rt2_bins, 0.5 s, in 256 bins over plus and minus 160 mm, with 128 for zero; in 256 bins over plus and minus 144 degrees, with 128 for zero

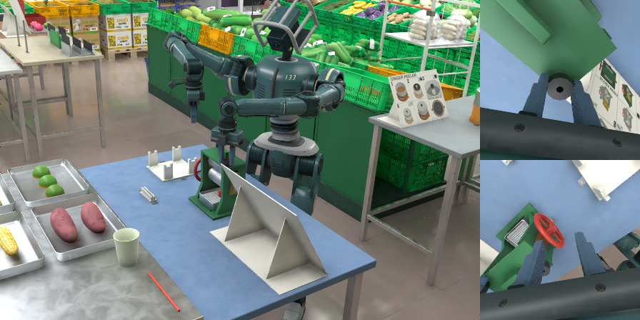R 426 -223 1162, 0 0 -100, -84 -54 0, 40. L 557 3 1076, 0 0 -100, -2 100 0, 30. Base. Camera 2138 851 1861, -82 -41 -40, -46 89 3

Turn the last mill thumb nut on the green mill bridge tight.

0 128 128 128 128 128 128 162 128 128 128 128 128 99 158 128 128 128
